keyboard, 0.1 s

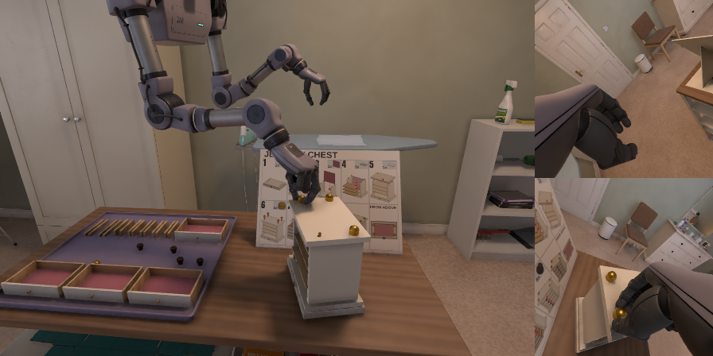R 79 301 680, 0 100 0, 85 0 -52, 15, tips 15 32 125, 22 62 126, 5 61 125, -11 40 66, -27 37 59. L 197 138 1252, 12 99 3, -92 10 38, 25, tips 15 -27 124, 22 -67 125, 5 -66 125, -13 -67 122, -32 -68 110. Base. Camera 1329, -1 35 94, 100 2 0

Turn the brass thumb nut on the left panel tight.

R> e2 x3 middle 0 -2 0
